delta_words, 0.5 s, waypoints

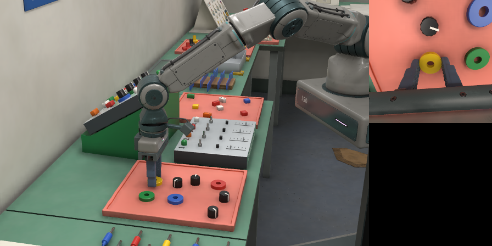R -75 614 1169, 0 100 0, -22 0 -98, 36. Base. Camera 1420, 0 37 93, 100 0 0

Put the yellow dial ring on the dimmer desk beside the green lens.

R right 17 up 31 away 24 close 36 B500500500
